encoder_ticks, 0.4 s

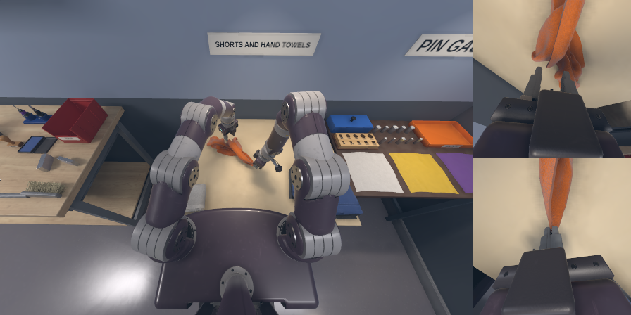R joints -6 39 23 108 86 11 -134, 431 -109 859, 14 21 -97, 82 -57 0, 3. L joints -16 58 11 62 -3 41 -122, 598 41 906, 15 -1 -99, -64 77 -10, 40. Torso joints 746. Base. Head 0 58. Camera 13 -1 1608, 53 0 -85, 0 -100 0
1983,2490,2313,3272,3028,2174,518,3,1863,2709,2169,2752,2012,2515,665,40,746,0,0,2048,2047,2707

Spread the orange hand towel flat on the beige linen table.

1983,2490,2313,3272,3029,2174,517,0,1862,2798,2151,2674,2004,2520,635,28,746,0,0,2048,2048,2707
